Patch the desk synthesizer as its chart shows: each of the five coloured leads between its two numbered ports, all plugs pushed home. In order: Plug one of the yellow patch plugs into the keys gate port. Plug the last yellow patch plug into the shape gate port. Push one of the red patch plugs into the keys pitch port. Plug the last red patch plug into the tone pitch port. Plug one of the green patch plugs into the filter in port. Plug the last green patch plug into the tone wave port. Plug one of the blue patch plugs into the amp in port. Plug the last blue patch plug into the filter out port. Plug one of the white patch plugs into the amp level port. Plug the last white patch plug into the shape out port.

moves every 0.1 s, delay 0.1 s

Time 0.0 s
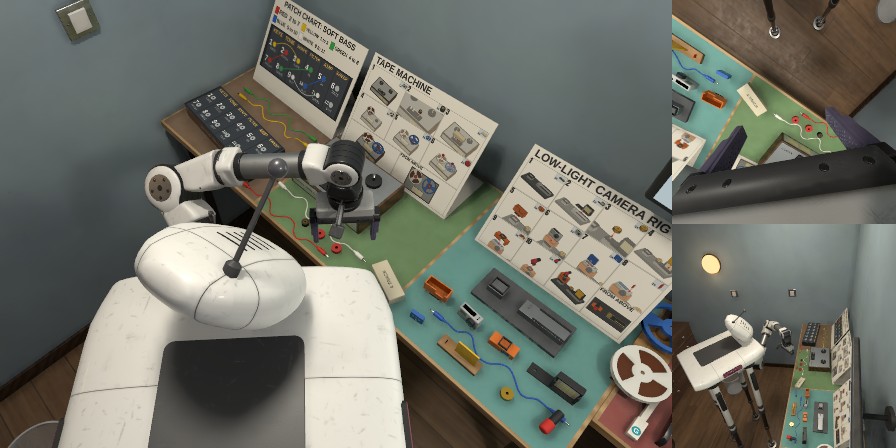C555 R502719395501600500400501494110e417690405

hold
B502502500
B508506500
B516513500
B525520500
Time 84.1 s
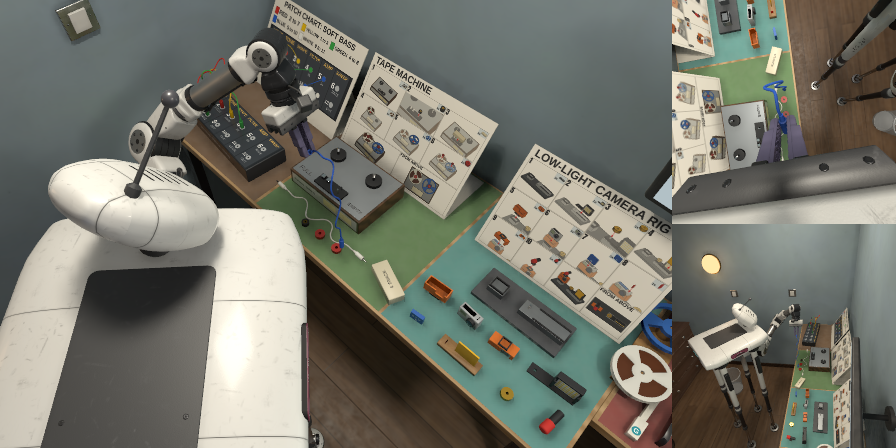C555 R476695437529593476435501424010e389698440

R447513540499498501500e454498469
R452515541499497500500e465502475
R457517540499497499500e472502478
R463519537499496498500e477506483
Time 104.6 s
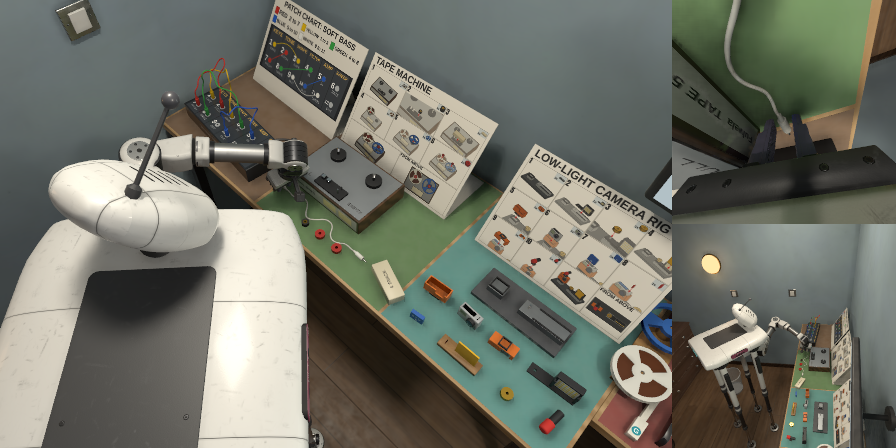C555 R456781483476591533420500440013e384711442

hold
hold
R499500500
R499491500500498498500
R500477501499496494500e491497494
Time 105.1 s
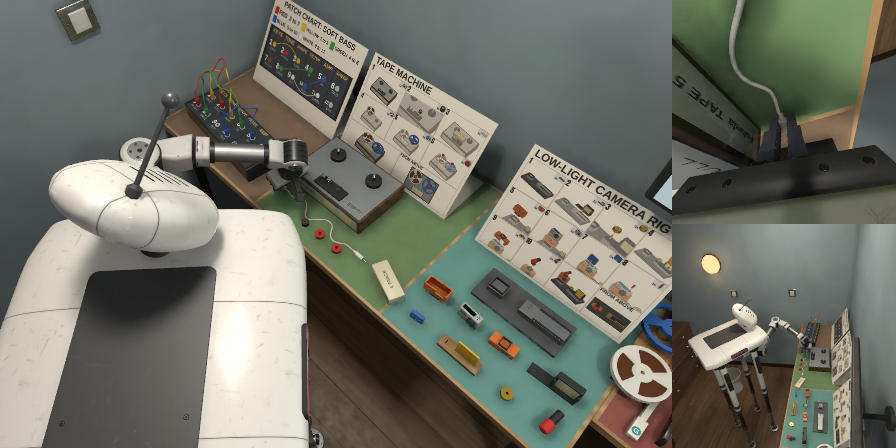C555 R456780483476591533421501439010e384711441

R501458502499493490500e485493489
R500447504499489486500
R497449507499485481500
R494458511498483478500
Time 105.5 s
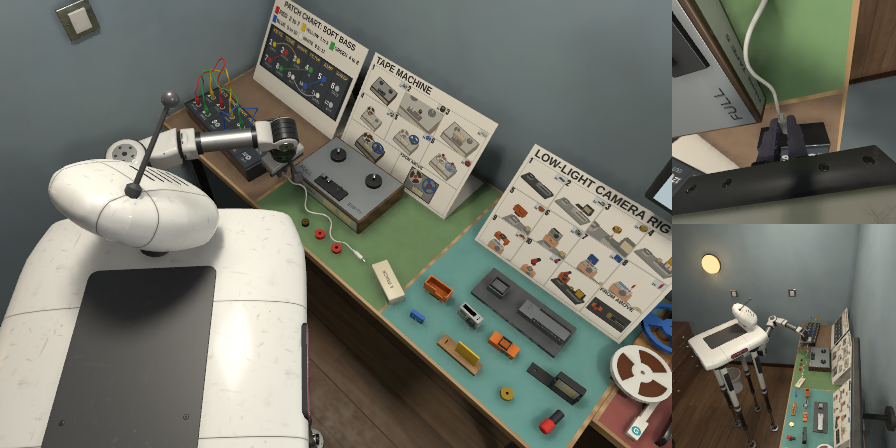C555 R456761485490595529432515428010e377708436

R491470513497483476500
R490478514498483476500
R489482514498482476500
R488482514498482476500
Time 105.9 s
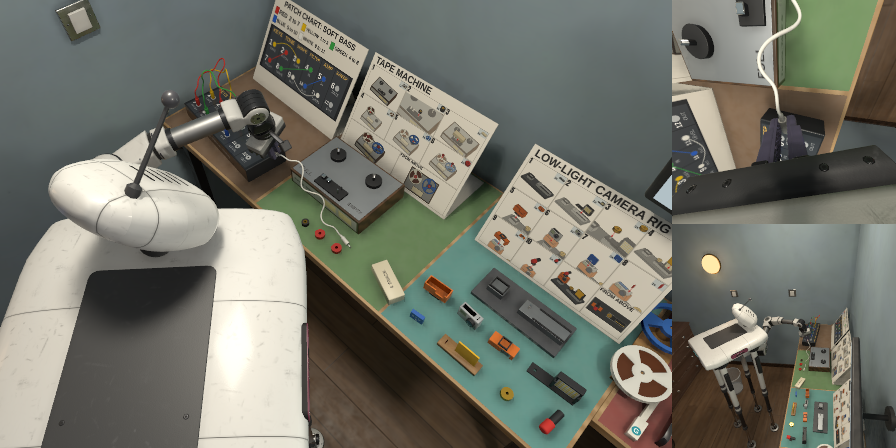C555 R451751490516595527459531414010e367714429

R487484513498482476500
R486487513498482477500
R484491511498483477500
R482494510498483476500
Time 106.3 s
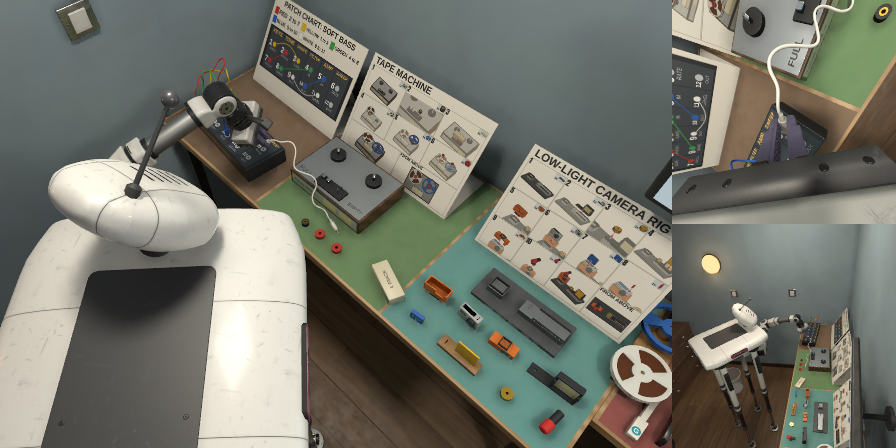C555 R445745495539587531493536407010e358725421

R480498508498482476500
R479501506498482476500
R478503505499482476500
R476503505498482476500e490546469
